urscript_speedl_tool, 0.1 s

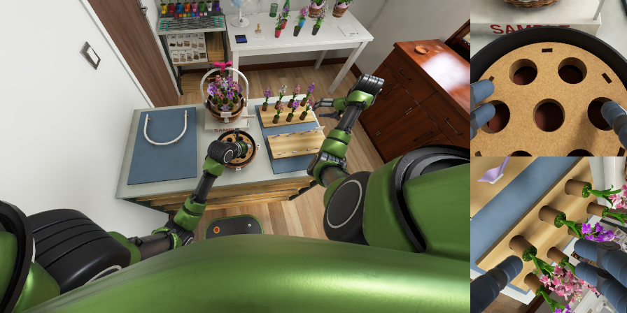R 433 621 575, -50 76 42, -75 -62 23, 46, tips 0 -32 145, 12 31 147, -12 31 147. L 3 680 410, -7 78 63, 100 8 1, 96, tips 0 57 146, 12 -56 146, -12 -56 146. Base. Camera 804, 0 89 45, 100 0 0

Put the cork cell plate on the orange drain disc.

speedl(in_tool([0.000, 0.000, 0.000, 0.00, 0.00, 0.00]), a=5) # right
rq_move(162) # right
set_thumb([0.000, 0.000, 0.000]) # right
set_index([0.000, 0.000, 0.000]) # right
set_middle([0.000, 0.000, 0.000]) # right
speedl(in_tool([-0.041, 0.002, 0.018, 0.00, 0.00, 0.00]), a=5) # left
rq_move(62) # left
set_thumb([0.000, 0.000, 0.000]) # left
set_index([0.000, 0.000, 0.000]) # left
set_middle([0.000, 0.000, 0.000]) # left
set_base([0.000, 0.000, 0.00])
